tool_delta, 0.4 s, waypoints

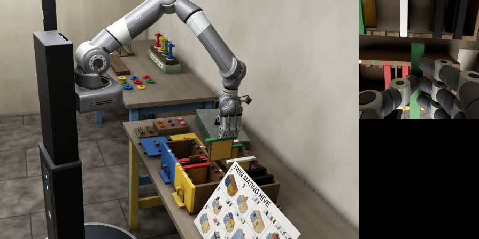R 242 789 1513, 1 100 0, 35 -1 -94, 0, tips 0 -12 176, 30 8 178, 0 8 178, -30 8 178. Base. Camera 1083, 3 44 90, 100 -6 0

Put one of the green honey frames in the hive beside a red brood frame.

R418502506500499500500t500522488i500488494m500489494r500488494 B500500500
